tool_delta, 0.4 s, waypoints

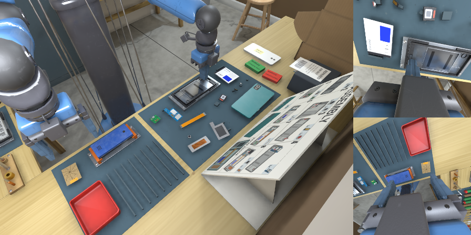R -262 410 245, 0 100 0, -84 0 -55, 94. L 80 549 611, 0 100 0, -76 0 -65, 0. Base. Camera 581, -4 80 60, 100 4 0

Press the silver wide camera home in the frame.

R501499500500500500500 L504505487499499500518 B500500500
